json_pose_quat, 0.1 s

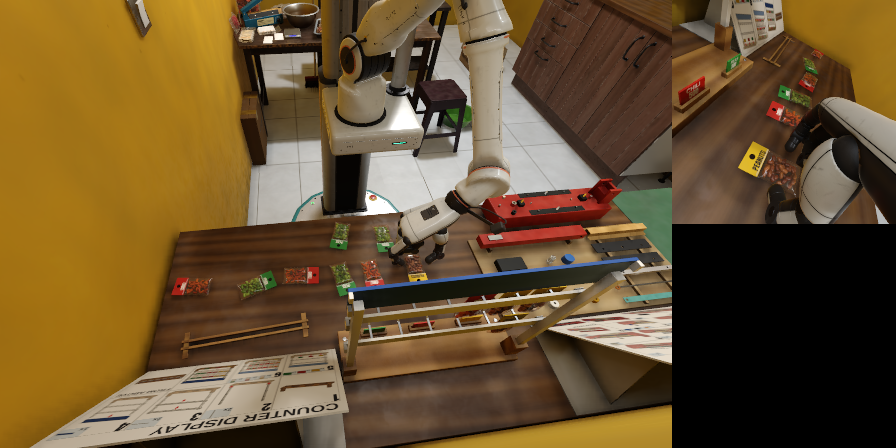R 551 76 19, 17 -1 -99, -3 -100 0, 34, tips 22 28 162, 22 105 164, 9 61 105, -14 57 94, -30 56 85. Base. Camera 940 -200 743, -60 9 -79, 13 99 1
{"arm": {"position": [0.551, 0.076, 0.019], "rotation": [0.002, 0.996, -0.012, 0.086], "gripper": 0.034, "thumb": [0.022, 0.028, 0.162], "index": [0.022, 0.105, 0.164], "middle": [0.009, 0.061, 0.105], "ring": [-0.014, 0.057, 0.094], "little": [-0.030, 0.056, 0.085]}, "base": [0.000, 0.000, 0.000]}

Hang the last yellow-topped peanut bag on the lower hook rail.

{"arm": {"position": [0.551, 0.076, 0.009], "rotation": [0.002, 0.996, -0.012, 0.087], "thumb": [0.021, 0.028, 0.162], "index": [0.022, 0.106, 0.164], "middle": [0.009, 0.062, 0.105], "little": [-0.030, 0.056, 0.084]}}
